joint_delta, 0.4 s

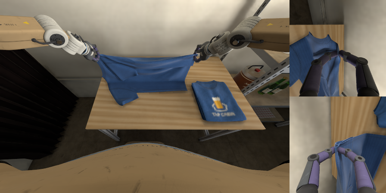R joints 104 34 -124 77 -35 -14 -46, 651 -327 258, 70 0 -71, -71 0 -70, 1, tips 0 -11 144, 0 6 143. L joints 105 31 -124 77 -36 -15 -44, 651 304 260, 70 0 -71, 71 0 70, 0, tips 0 11 144, 0 -6 144. Torso joints 590. Base. Head 0 57. Camera 89 0 645, 54 0 -84, 0 -100 0

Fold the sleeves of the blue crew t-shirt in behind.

R511531499571489465516499t500521489i500472483 L510532501575487461518500t500479489i500528482 B500500500
